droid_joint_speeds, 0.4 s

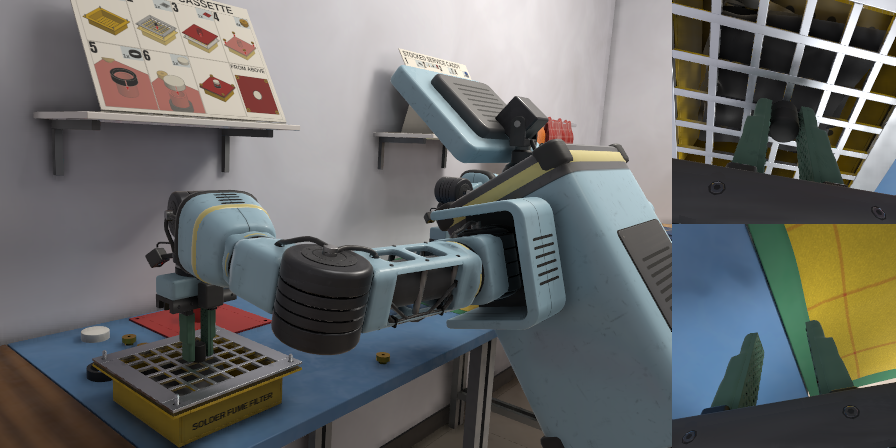R joints 132 51 -87 130 -80 94 -96, 397 -199 91, 0 -1 -100, -9 -100 1, 35. L joints 109 93 -66 108 94 -99 14, 393 536 87, 0 -1 -100, -1 -100 1, 21. Torso joints 304. Base. Camera -293 997 410, 66 -74 -15, -74 -67 4

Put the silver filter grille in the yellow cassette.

[0.00, 0.00, 0.00, 0.00, 0.00, 0.00, 0.00, 0.68, -0.03, 0.01, -0.02, 0.02, -0.01, 0.05, 0.00, 1.00, 0.000, 0.000, 0.000, 0.000]
